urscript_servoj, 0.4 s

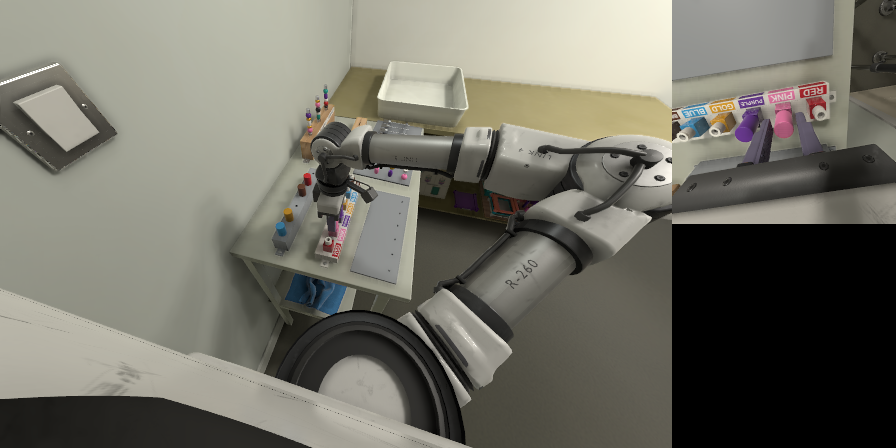R joints 47 111 -89 128 -73 78 167, 591 124 81, 0 0 -100, -100 -5 0, 33. Torso joints 538. Camera 242 20 542, 59 16 -79, 27 -96 0
servoj([0.8130, 1.9409, -1.5537, 2.2378, -1.2663, 1.3570, 2.9180])
rq_move(179)
set_torso([0.538])

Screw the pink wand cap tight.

rq_move(186)
